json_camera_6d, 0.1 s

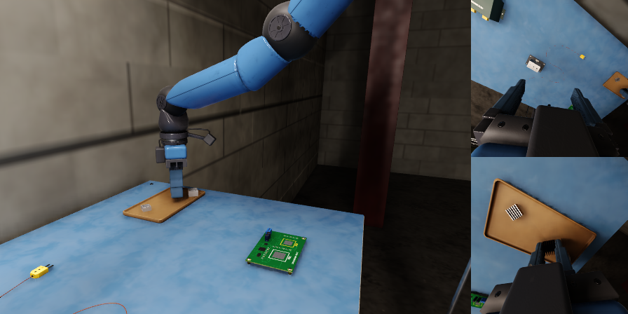R -150 85 771, 0 97 23, -26 -23 94, 24. L -266 -76 243, -1 97 23, 4 -23 97, 94. Base. Camera 294, 1 -97 -23
{"right": {"position": [-0.150, 0.085, 0.771], "rotation": [-0.965, 0.057, -0.256, -0.263, -0.228, 0.938], "gripper": 0.024}, "left": {"position": [-0.266, -0.076, 0.243], "rotation": [-0.999, -0.017, 0.039, 0.042, -0.233, 0.971], "gripper": 0.094}, "base": [0.000, 0.000, 0.000]}

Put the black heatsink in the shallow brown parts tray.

{"right": {"position": [-0.151, 0.094, 0.773], "rotation": [-0.965, 0.055, -0.256, -0.262, -0.229, 0.937], "gripper": 0.038}, "left": {"position": [-0.267, -0.076, 0.243], "rotation": [-0.999, -0.018, 0.039, 0.042, -0.234, 0.971], "gripper": 0.094}, "base": [0.000, 0.000, 0.000]}
